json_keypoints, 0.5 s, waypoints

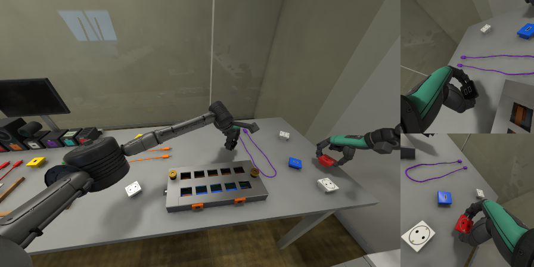R 572 -466 862, -1 0 -100, 85 52 0, 40, tips 15 19 124, 24 74 126, 6 74 125, -10 42 56, -22 41 52. L 610 -80 883, 1 0 -100, -88 47 -1, 40, tips 15 -21 124, 23 -76 126, 6 -76 125, -10 -43 56, -22 -42 51. Base. Head 5 29. Camera 160 8 1280, 79 8 -61, 9 -100 -2
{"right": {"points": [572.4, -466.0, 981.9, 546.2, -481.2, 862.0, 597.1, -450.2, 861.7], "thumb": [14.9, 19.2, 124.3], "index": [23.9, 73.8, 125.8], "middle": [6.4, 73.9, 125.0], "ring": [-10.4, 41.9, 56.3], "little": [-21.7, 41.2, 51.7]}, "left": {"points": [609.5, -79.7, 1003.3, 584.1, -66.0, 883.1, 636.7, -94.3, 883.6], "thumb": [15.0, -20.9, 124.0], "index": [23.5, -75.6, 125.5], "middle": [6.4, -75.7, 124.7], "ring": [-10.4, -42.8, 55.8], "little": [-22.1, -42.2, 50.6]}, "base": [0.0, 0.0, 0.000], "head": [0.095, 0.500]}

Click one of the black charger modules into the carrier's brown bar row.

{"right": {"points": [572.1, -465.5, 982.3, 552.1, -477.1, 862.4, 590.7, -453.6, 862.2], "thumb": [16.8, 41.7, 119.3], "index": [22.6, 61.9, 123.6], "middle": [6.0, 64.0, 122.2], "ring": [-10.6, 42.1, 55.8], "little": [-21.3, 41.2, 51.8]}, "left": {"points": [507.4, -55.6, 1015.5, 497.8, -35.3, 895.5, 512.6, -78.1, 895.6], "thumb": [16.2, -40.8, 119.7], "index": [22.4, -65.0, 123.9], "middle": [6.1, -66.1, 122.3], "ring": [-10.7, -43.2, 55.7], "little": [-21.4, -41.3, 51.3]}, "base": [-0.1, 0.1, 0.000]}
